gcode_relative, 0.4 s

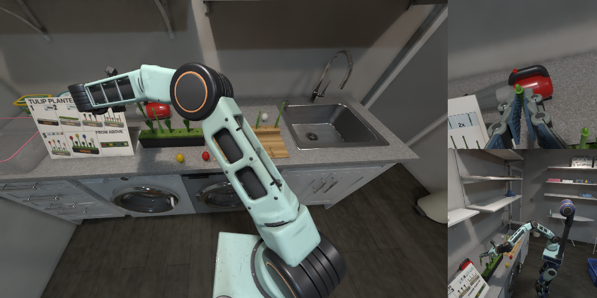R 569 592 283, 84 20 -50, 24 -97 0, 7. Base. Camera -3 142 651, 64 5 -77, 9 -100 0

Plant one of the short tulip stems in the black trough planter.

G91 G1 X-33.8 Y13.2 Z-23.2 A-0.5 B3.4 C-0.1 S0.0
